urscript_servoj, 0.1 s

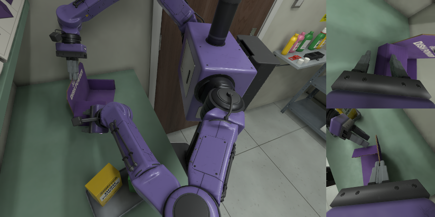R joints 138 -1 21 78 43 -64 107, 566 6 175, -1 58 -81, 100 4 1, 2. L joints 92 70 74 133 29 50 86, 502 150 75, 66 -37 -65, 4 -85 52, 56. Torso joints 763. Base. Camera 278 560 616, -10 -67 -74, -99 4 10
servoj([2.4050, -0.0153, 0.3656, 1.3658, 0.7586, -1.1253, 1.8640]) # right
rq_move(250) # right
servoj([1.6139, 1.2233, 1.2916, 2.3272, 0.5023, 0.8742, 1.4931]) # left
rq_move(104) # left
set_torso([0.763])
set_base([0.000, 0.000, 0.0000])

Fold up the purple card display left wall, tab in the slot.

servoj([2.3861, -0.0271, 0.3609, 1.3513, 0.7536, -1.1242, 1.8669]) # right
rq_move(255) # right
servoj([1.6270, 1.0864, 1.2898, 2.2886, 0.4523, 0.9799, 1.5181]) # left
rq_move(136) # left
set_base([0.000, 0.000, -0.0001])
